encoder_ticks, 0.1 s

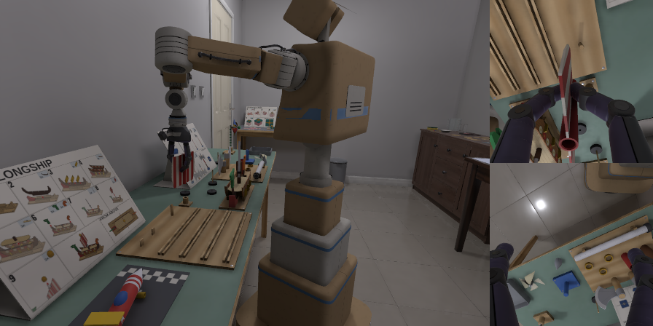R joints 144 52 -131 127 -75 27 67, 307 -351 314, 0 0 -100, 0 100 0, 126, tips 0 -74 146, 0 74 147. L joints 107 66 -117 113 -76 1 -29, 323 419 173, 0 0 -100, 97 26 0, 0, tips 0 4 145, 0 -8 146. Torso joints 533. Base. Camera -410 967 423, 61 -75 -25, -78 -63 2
3692,2638,558,3492,1193,2350,2812,126,0,-74,146,0,74,147,3265,2795,719,3336,1179,2059,1721,0,0,4,145,0,-8,146,533,0,0,2048

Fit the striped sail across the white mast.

3693,2639,558,3493,1192,2351,2811,126,0,-74,146,0,74,147,3333,2741,687,3404,1181,2094,1725,0,0,-15,134,0,21,128,533,0,0,2048
